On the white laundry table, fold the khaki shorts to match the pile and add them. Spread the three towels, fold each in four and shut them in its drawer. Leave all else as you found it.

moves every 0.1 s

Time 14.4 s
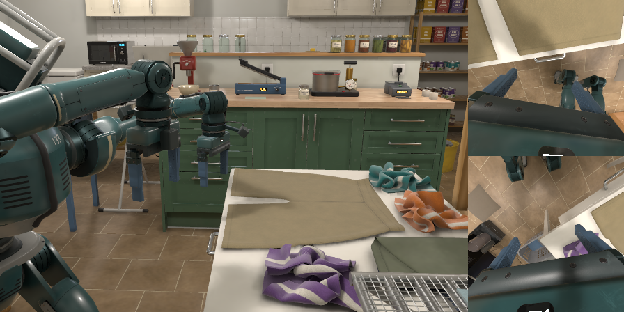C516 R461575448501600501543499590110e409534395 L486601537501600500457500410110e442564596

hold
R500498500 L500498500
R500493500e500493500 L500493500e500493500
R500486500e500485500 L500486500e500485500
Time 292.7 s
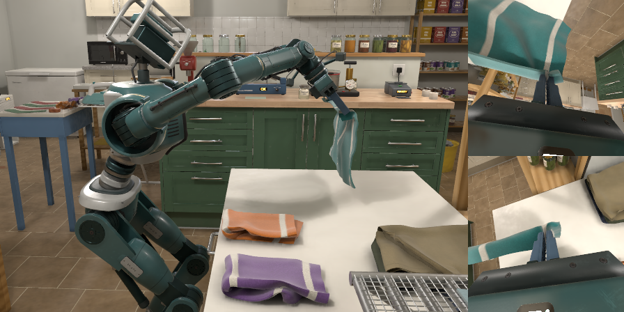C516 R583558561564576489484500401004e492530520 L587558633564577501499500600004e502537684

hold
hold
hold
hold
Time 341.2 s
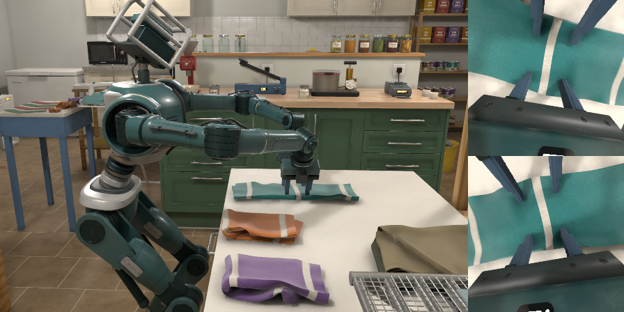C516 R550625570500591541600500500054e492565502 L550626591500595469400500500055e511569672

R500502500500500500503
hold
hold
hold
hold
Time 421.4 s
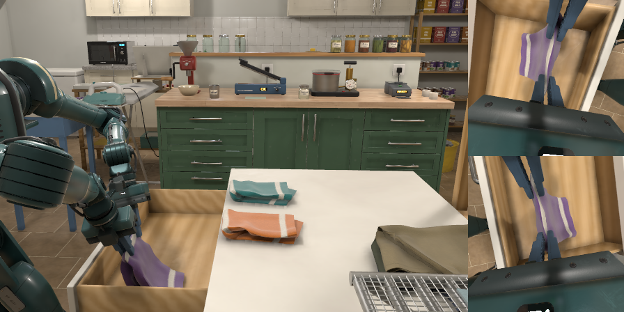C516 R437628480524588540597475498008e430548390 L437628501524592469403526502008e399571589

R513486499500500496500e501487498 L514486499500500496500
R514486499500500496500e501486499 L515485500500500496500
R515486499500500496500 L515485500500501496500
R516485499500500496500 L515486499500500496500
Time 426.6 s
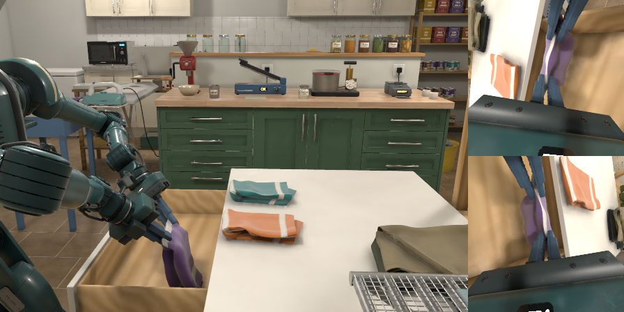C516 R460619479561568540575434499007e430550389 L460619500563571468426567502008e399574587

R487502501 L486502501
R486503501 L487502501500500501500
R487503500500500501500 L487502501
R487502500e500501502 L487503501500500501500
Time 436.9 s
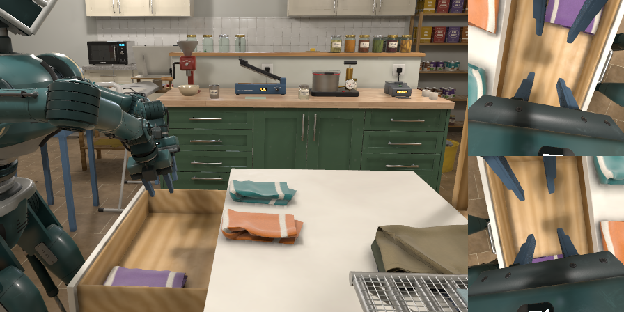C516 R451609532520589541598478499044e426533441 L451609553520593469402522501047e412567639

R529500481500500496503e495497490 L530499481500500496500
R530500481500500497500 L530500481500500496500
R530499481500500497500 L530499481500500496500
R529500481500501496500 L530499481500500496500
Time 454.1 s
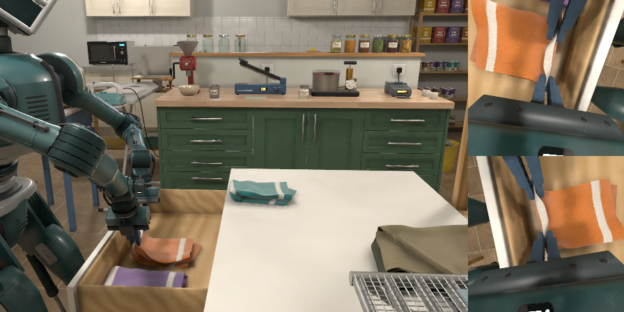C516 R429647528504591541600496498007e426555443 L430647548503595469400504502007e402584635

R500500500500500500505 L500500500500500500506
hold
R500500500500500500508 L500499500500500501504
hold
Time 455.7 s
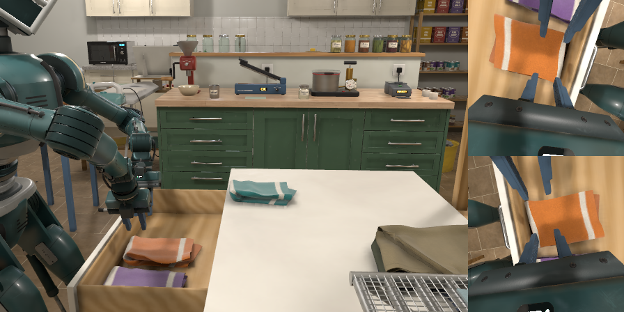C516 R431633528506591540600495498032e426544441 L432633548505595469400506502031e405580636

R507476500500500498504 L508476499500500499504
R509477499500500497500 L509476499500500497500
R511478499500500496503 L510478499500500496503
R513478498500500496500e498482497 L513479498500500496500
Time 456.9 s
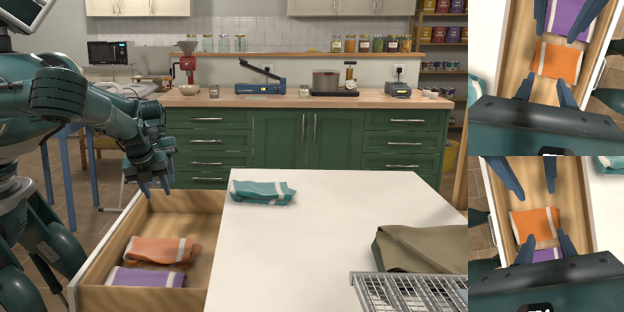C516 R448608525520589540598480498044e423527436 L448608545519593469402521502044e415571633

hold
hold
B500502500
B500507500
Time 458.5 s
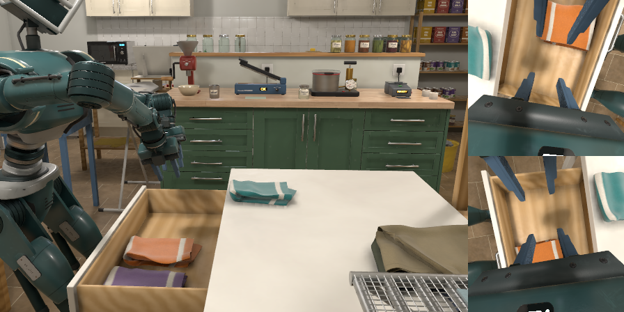C516 R451608563520589540598479497044e425527473 L451608584519593469402521502044e418571669

B500533499
B500530499
B500527500
B500524500
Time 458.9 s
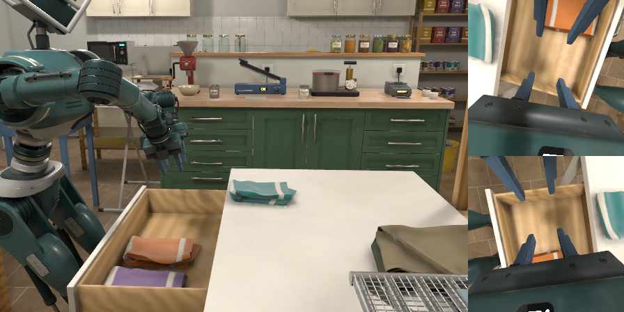C516 R451608575520589540598479497044e426527486 L452608596519593469402521502044e419571683

B501520500
B501516500
B500511500
B500506500
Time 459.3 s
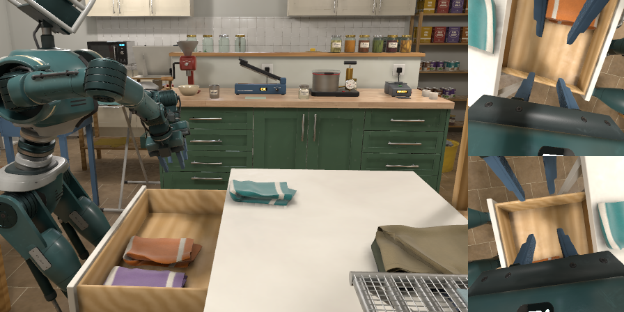C516 R452608582520589540598480497044e427527494 L452608603519593469402521502044e419571690

hold
hold
hold
hold
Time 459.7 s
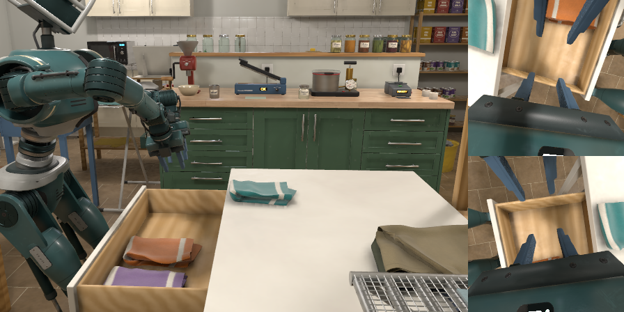C516 R452608583520589540598479497044e427527494 L452608603519593469402521502044e419571691

R514500496500500499500 L514500496500500499500
R528501491500500498503 L528501491500500498500
R533501489500500498500 L533501489500500498500
R533500490500500498500 L533501490500500498503
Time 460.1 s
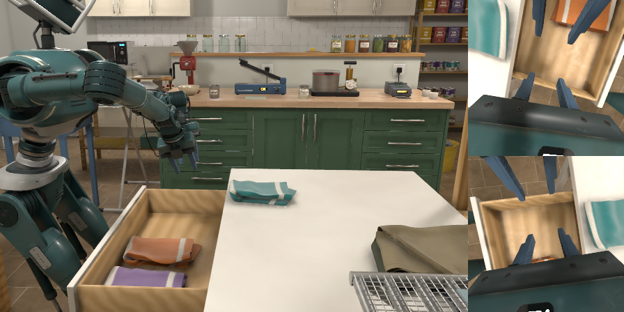C516 R463608579522589540597477497047e427529493 L464608600521593469403523502046e423571686

R533500490500500497500 L533500490500500497500
R532501490500500497500 L532500490500500497500
R532501489500500498500 L533500490499500497500
R533501490500499498500e503504505 L533500490499500497500
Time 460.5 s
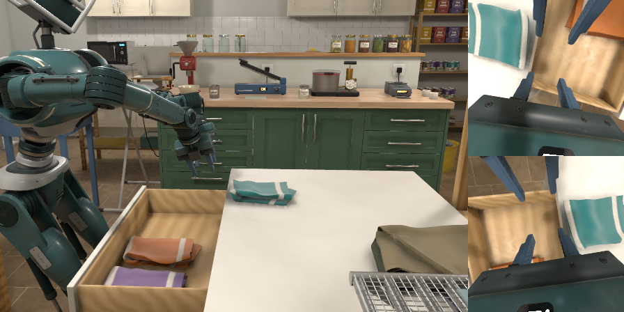C516 R476608575525588540597474497047e427532493 L477608596524592469404526502047e428571678

R533501490500500497500e504506506 L532501490500500497500
R533500490499500497503e503507505 L532500490500499497503
R532500490499500497500 L533500490500499497500
R530501491 L531500491
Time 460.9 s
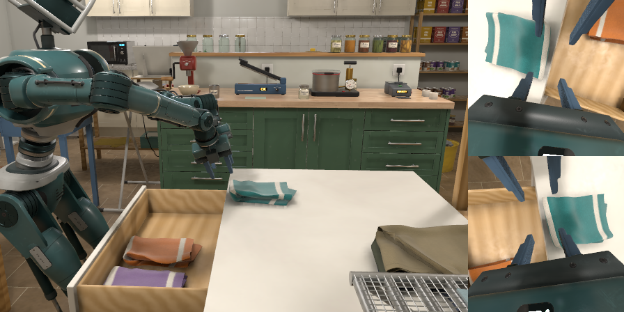C516 R492608570528587540595470498050e429535496 L493608591528591469405530502050e433569669

R519500494500500498500 L518500495500500498500
L505500498
hold
R500500500500500500500 L500500500
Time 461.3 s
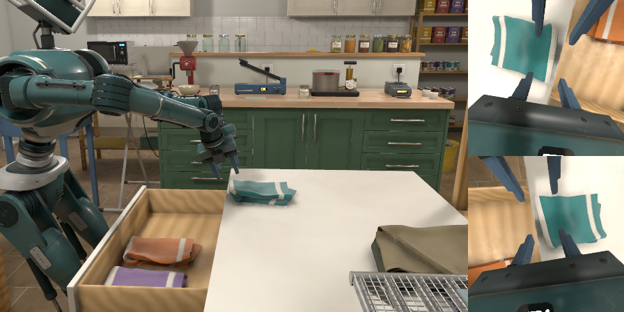C516 R495608569529587540595469498050e429536497 L496608590529590469405531502050e434568666

hold
hold
hold
R502507497500499502500 L501509497500499505491
R505515494500498503497 L502518495500498509484
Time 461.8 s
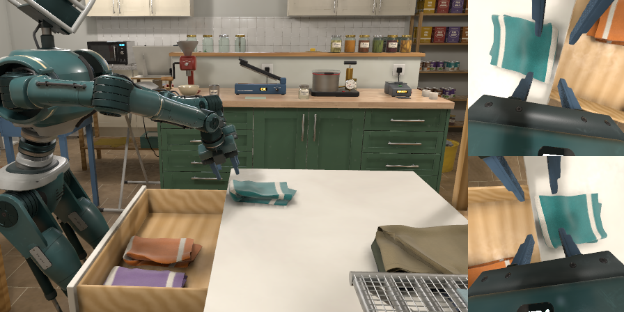C516 R496609569528587540595470499050e429538498 L496610590527591469404528501048e434569665

R506517495500498503500 L503520495500498510500
R505514497500498503500 L502517496500498509500
R504513499 L502514498500499506500
R504512499 L502513500
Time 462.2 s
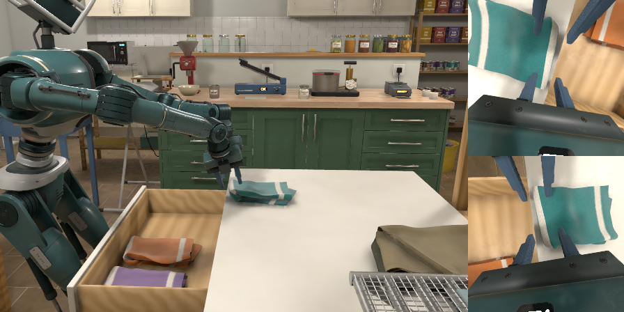C516 R498616567523588541597474502047e430543500 L497617588516594469401516499034e435570658

R503510500 L503512500
R503510500 L502511500
R503509500 L502510500
R503508500 L502509500
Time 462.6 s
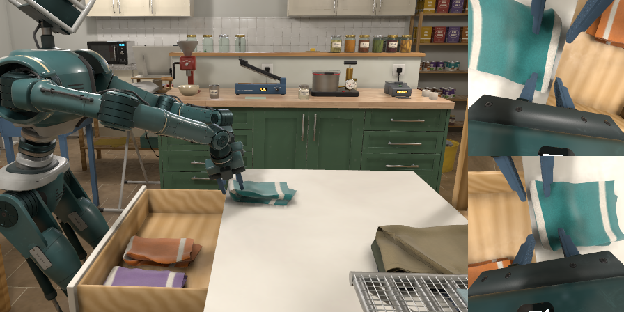C516 R499621567523588541597474502047e431547502 L498623588515594469401515499034e435571656

R502508500 L501507500
R501506500 L500506500
R500503500
hold
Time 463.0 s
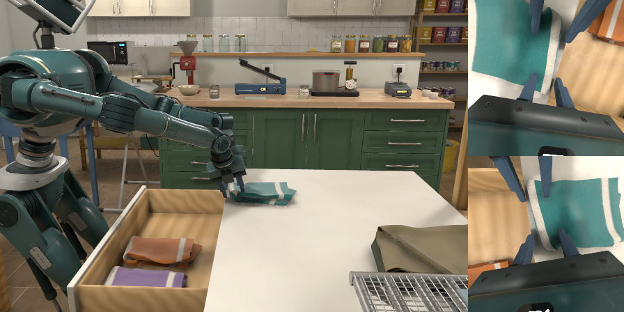C516 R500623567523588541597474501047e431548503 L498625588515594469401515499034e434572655

hold
hold
R501500500500500500494 L501501500500500500495
R501500500500500500487 L502500500500500500490
L502500500
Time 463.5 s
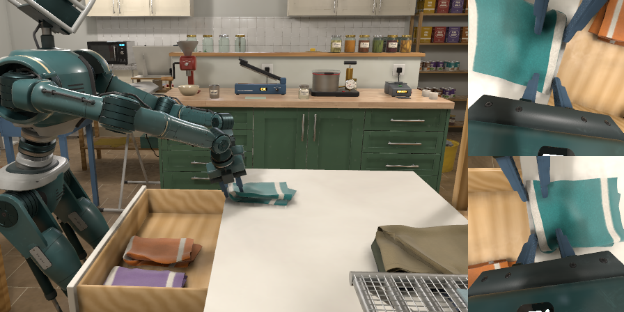C516 R500623567523588541596474501034e431548503 L499625588515594469401516499025e435572655

R500501500500500500492 L501500499500500500495
L502500499
R501501500500500500494 L502500500500500500495
L502500500
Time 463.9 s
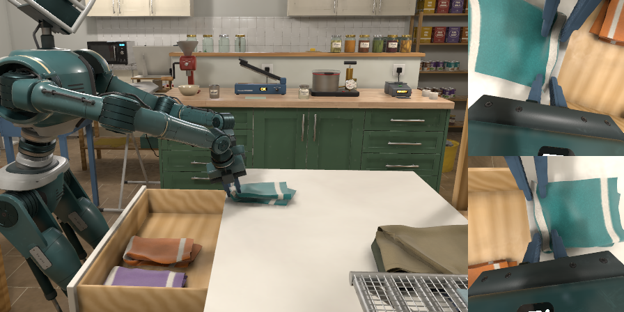C516 R501623567524588541596473501020e431548503 L499625588515594469401516499015e435572655

R500500500500500501493 L502500500500500500495
hold
R501501500500500500492 L501501500500500500497
L502501500
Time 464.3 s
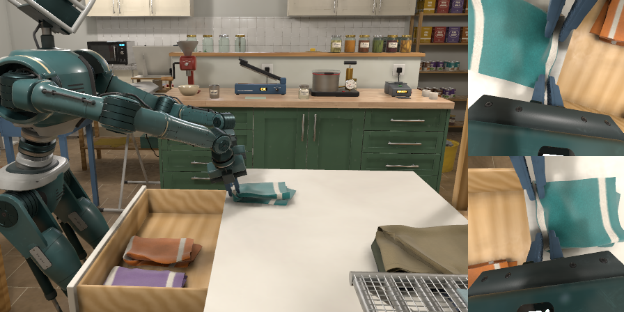C516 R501623567523588541597474501011e431549503 L500625588515594469401516499007e435572654

R501501499500500500494 L502500500
R501501499500500500494 L502500500
L502501500
hold
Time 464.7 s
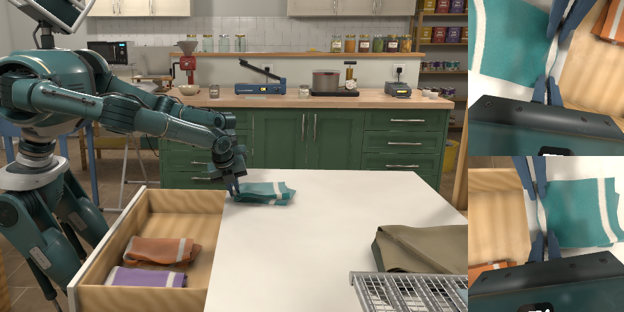C516 R501623567523588541596474501009e431549503 L500625588515594469401516499007e435572653

hold
hold
hold
R496494500 L497493500
R492487500 L493486501500499499500
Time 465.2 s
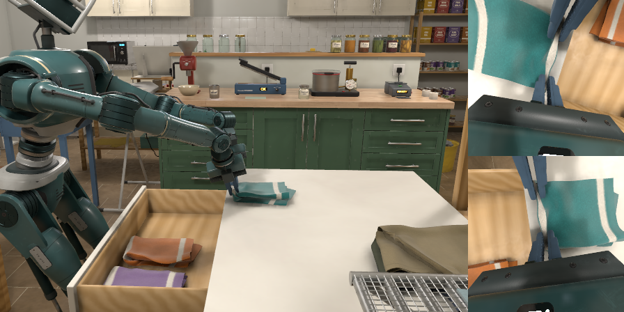C516 R500622567524588541596474501009e431548503 L500623588515594469401516499006e435571654

R489487500500500497500 L489488501500500495500
R487493501500500493500 L486494500500500491500e494503523
R484496501500500491500 L484496500500500489500
R481497501500499492500 L482496501500500488500
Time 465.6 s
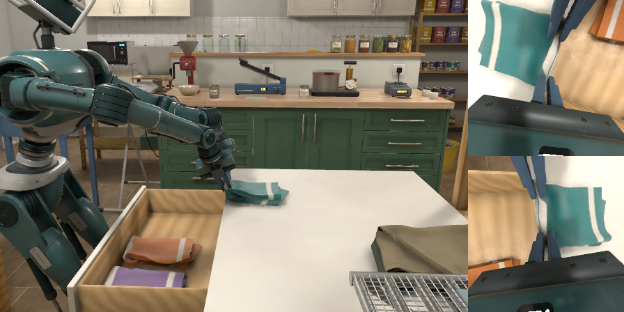C516 R494619567531586540594465501008e429542496 L494620588527591470404528498006e433572663

R481497501500499492500e495484488 L481498501500500488500
R483498501500500492500e495485491 L483498501500500489500
R487499501500500492500 L487498501500500489500
R492499500501500493500 L491498500500500489505
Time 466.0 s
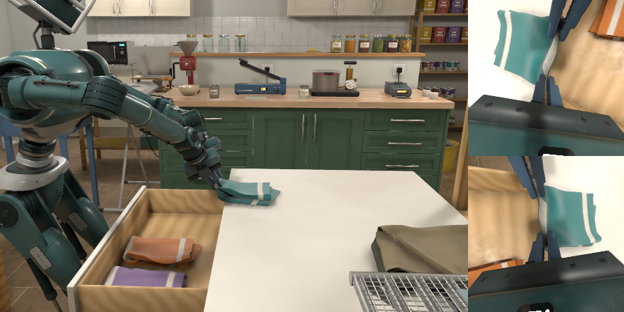C516 R487618567543581541588453502008e426537492 L487619588545584470412547498006e428576671

R496498500501500495500e497499495 L494499500500501491500
Re500497500 L497499500500500493515
L498499500500500494500
L498499499500500494513
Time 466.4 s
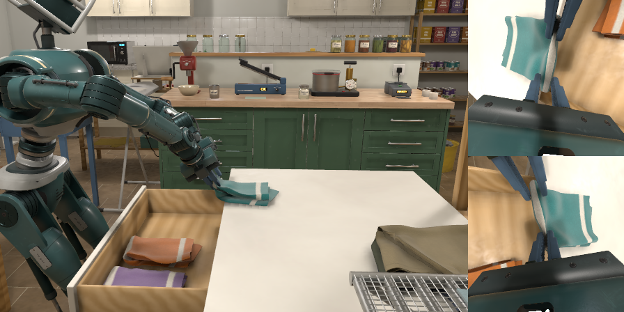C516 R486617567545579541587450501008e426537491 L485618588554578470417556499026e426578674

L498499500500500494500
L499499500500500494505
L498499500500500491500
L497499500501500488503
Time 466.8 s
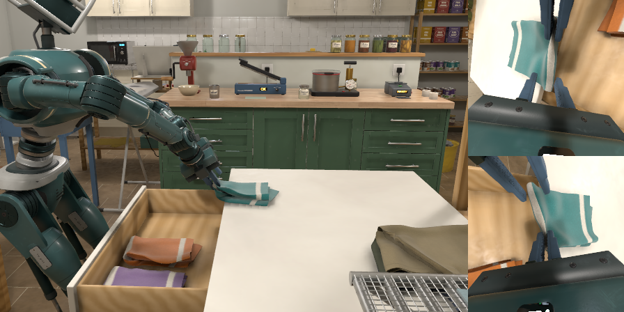C516 R486617567545579541587450501008e426537491 L485618588562573470424564499036e424580675

L496498500500500487500
L495498500500500486500
L494499501500500486500
L493498500500500487505
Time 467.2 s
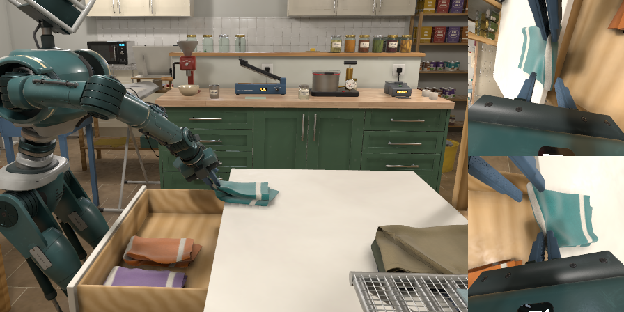C516 R486617567545579541587450501008e426537491 L482617589577556470441580499043e419584677

L492498500500500487500
L491498500500500486503
L490498501500500486500
L490498501500500487500e490508502
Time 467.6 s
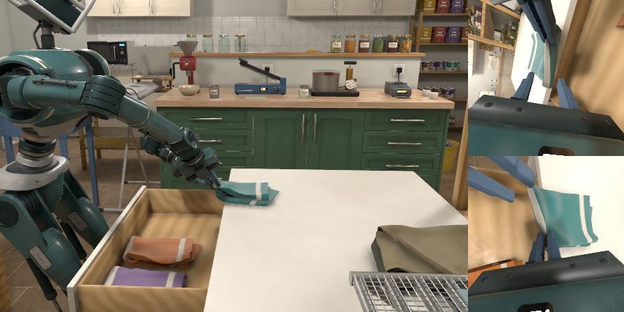C516 R486617567545579541587450501008e426537491 L478616589587540470458591499047e414590678

L493499500500500492500
hold
hold
hold
R500501500500500505500 L501503501500500496500
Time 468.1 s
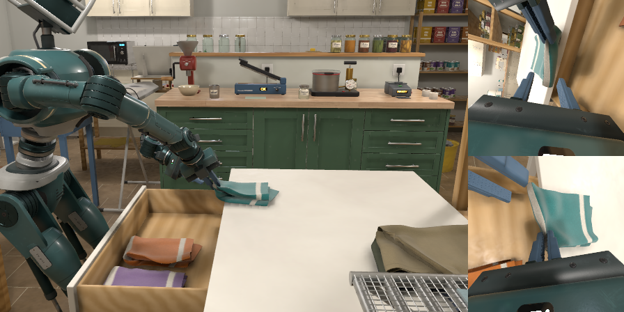C516 R486617567545579541587450501008e426537491 L477616589589535470463593499047e412590678

R500501500499500511500 L502505502500500491503
R500500500499500513500 L502506502500500489500
R500499500500500514500 L501505502500500489500
R499500500500500514500 L501505501500500489500
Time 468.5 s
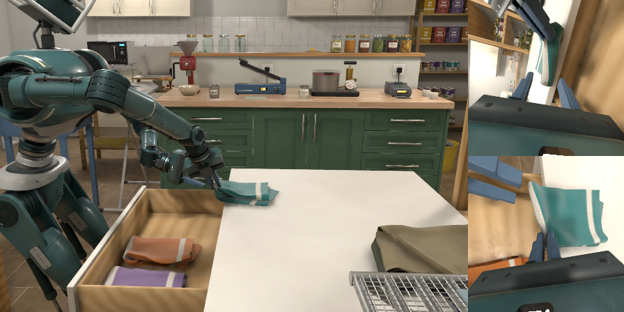C516 R486618567532586540593464501007e428534495 L478618590593524470475597499050e409594678

R499500501500500514500 L501505502500500489500
R499499501500500514500 L501506502501500489500
R499499500500500514500 L501506502501500489503
R499499500499500514500 L501505502500500489500
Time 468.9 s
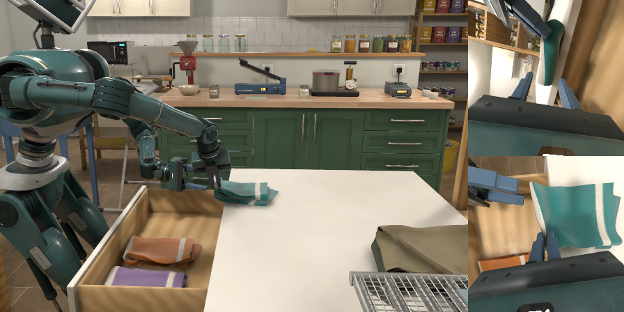C516 R486617567511591541599488501007e430539498 L478620590595506471494600500053e406597676

R499499500499500513500 L500505502500500490500
R499499501500500508500 L500503501500500494500
R500500500 L500501501
hold
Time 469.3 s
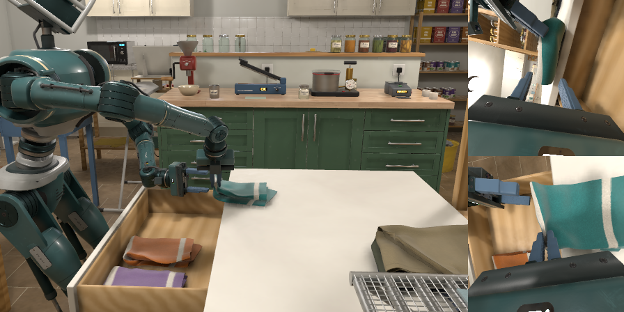C516 R486617568499591540600500502007e431541502 L478622591595496470504600500053e405598675

hold
L508500498
L515500495e510497493
L517500494
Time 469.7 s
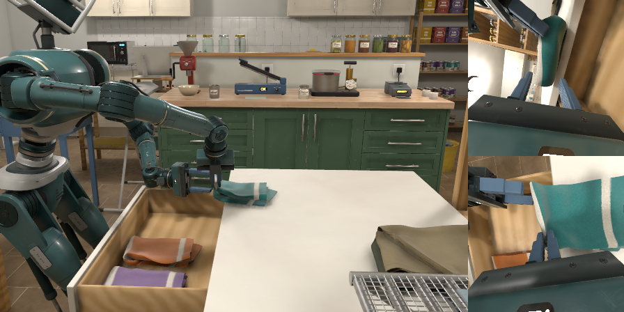C516 R486617568500591540600500502007e431541502 L480621591596496471504600500053e407598673

L517500494500500500503
L517500495
L515501495
L509501497
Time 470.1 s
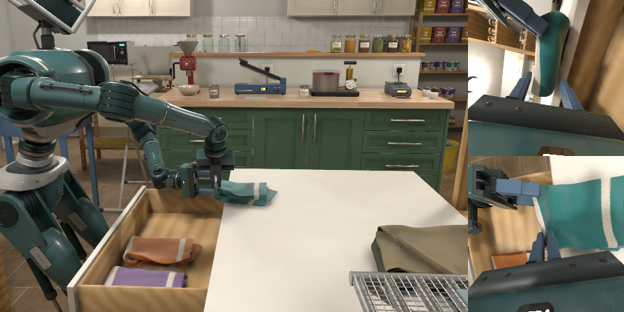C516 R486617567500591540600500501007e431541502 L489622588596496471504600500056e410597669

L503500499
hold
hold
L500500500500500500492
hold
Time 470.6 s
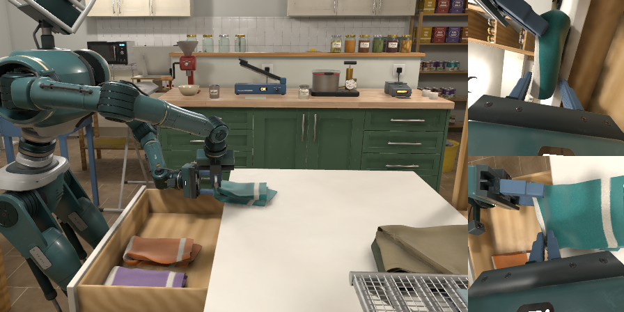C516 R486617567500591540600500501007e431541502 L489622587596496471504600500052e411597669

hold
hold
L501500500500500500493
L501501500
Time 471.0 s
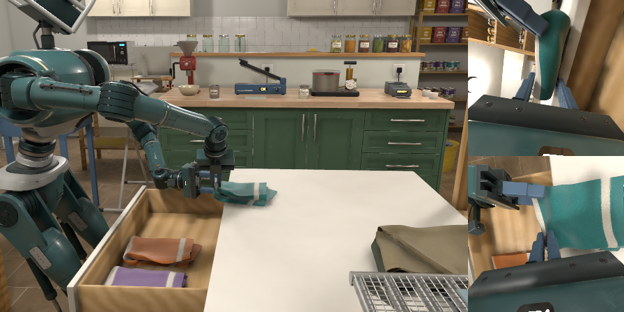C516 R486617567500591540600500501007e431541502 L490622587596496471504600500041e411597669

hold
hold
L500500500500500501492
hold
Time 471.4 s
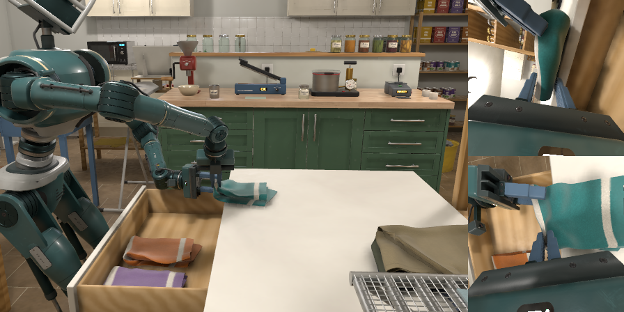C516 R486617567500591540600500501007e431541502 L490622587596497471503600500033e411597669

hold
hold
L500500500500500499493
L501501500
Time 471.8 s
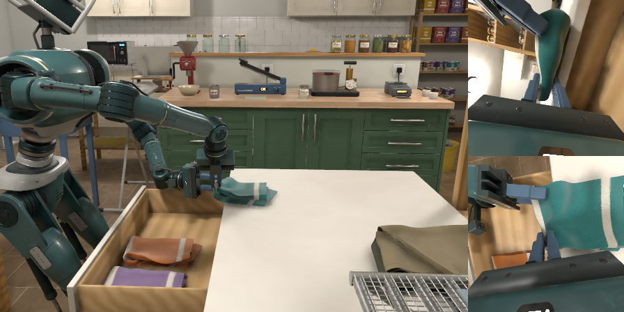C516 R486617567500591540600500501007e431541502 L490622587596496471504600500026e411597669

hold
hold
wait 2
L500500500500500501494
hold
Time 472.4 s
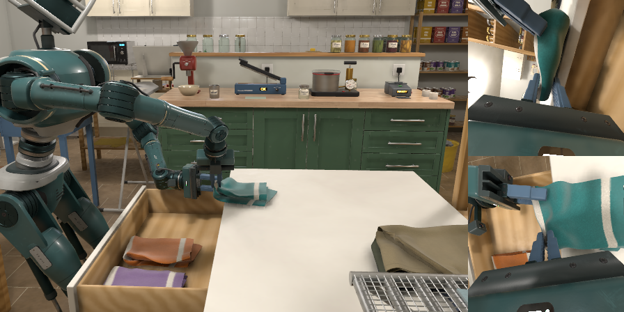C516 R486617567500591540600500501007e431541502 L490622587596497471503600500026e411597668

hold
hold
L500500500500500499493
hold
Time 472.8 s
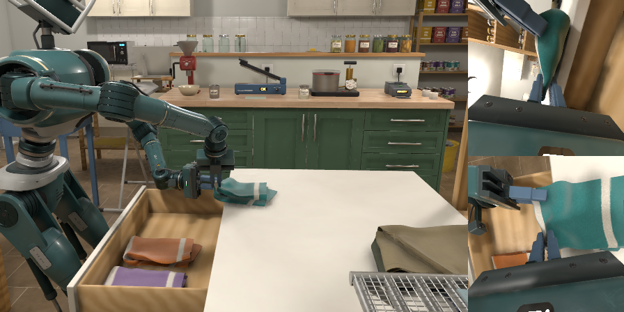C516 R486617567500591540600500501007e431541502 L490622587595496471504600500014e411597668

hold
hold
L500501500500500501494
hold
L500500501500500500500
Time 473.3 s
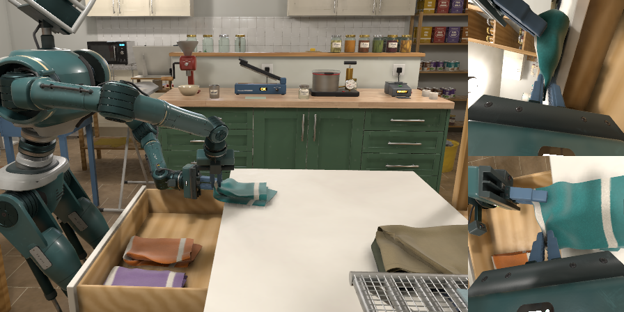C516 R486617568500591540600500501007e431541502 L490622587595497470503600500011e411597668

hold
L500500500500500500495
hold
hold
hold
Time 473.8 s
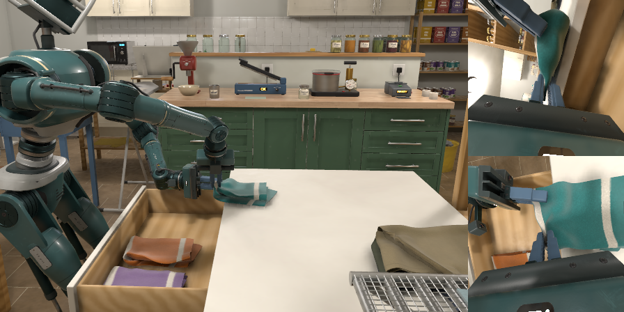C516 R486617568500591540600500501007e431541502 L490622587595497470504600500010e411597668

R500496500500500499500 L500496501500500506500
R501492500 L500491501500500513500
R501489499500500498500 L500488501500500515500
R501489499500500498500 L500488500500500515500
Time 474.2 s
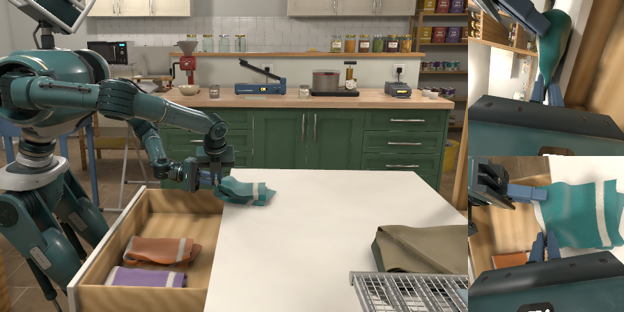C516 R486615568501591540600498501007e431539500 L490620588595508470491600500010e412595672

R501490500500500498500 L500488500500500515500
R502490500500500498500 L499488501500500515500
R502489500500500498500 L499488500500500515500e514483505
R501489500500500498500 L499488500500500515500e515482504
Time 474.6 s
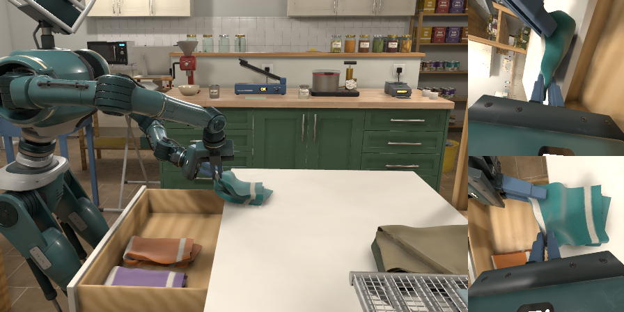C516 R487610567504591540600495501007e430536499 L490614588591529470469595500010e417589675

R501489500500500498500 L499488501500500515500e514482503
R502489500500500498500 L499488501500500516500e514482502
R502489500500500498500 L500488500500500516500e514482501
R502490499500500498500 L500488500500500516500e514482500
